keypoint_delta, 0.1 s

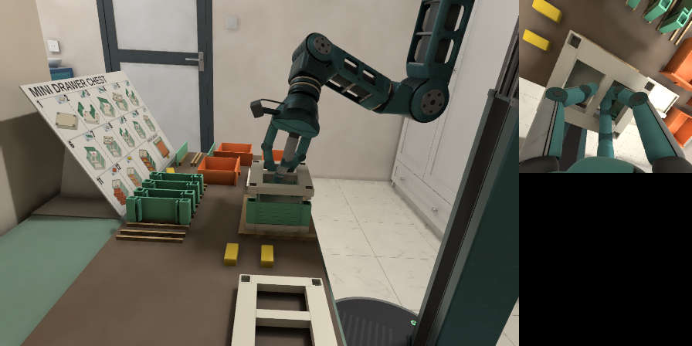R 48 232 578, -24 97 1, 3 0 100, 6, tips 0 -21 151, 5 3 151, -5 3 151. Base. Camera 345, 2 38 93, 100 -5 0

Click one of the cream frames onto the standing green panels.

R499501500500501484501501516t500524487i471483474m530483473 B500500500
